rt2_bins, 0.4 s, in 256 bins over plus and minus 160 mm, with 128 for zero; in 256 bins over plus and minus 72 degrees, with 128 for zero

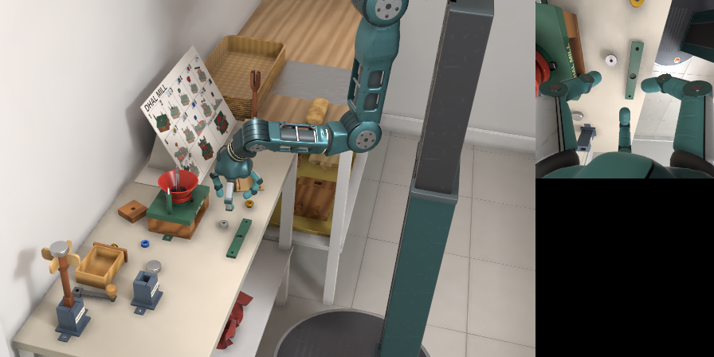R 378 98 114, 0 0 -100, -91 42 0, 61, tips 0 -47 152, 30 17 140, -31 18 142. Base. Camera -31 1494 1229, 18 -79 -58, -97 -25 4

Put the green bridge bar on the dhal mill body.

0 110 138 91 128 128 157 168 128 134 120 126 127 125 131 126 124 128 128 128
